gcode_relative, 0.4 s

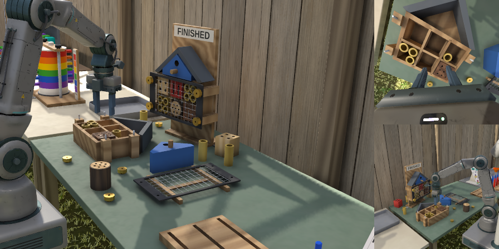R 450 195 146, 1 0 -100, 47 -88 0, 48. Base. Camera -269 -1219 597, 58 76 -30, 80 -60 3

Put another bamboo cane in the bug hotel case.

G91 G1 X44.0 Y-81.2 Z-0.2 A-0.2 B-0.1 C2.5 S47.8
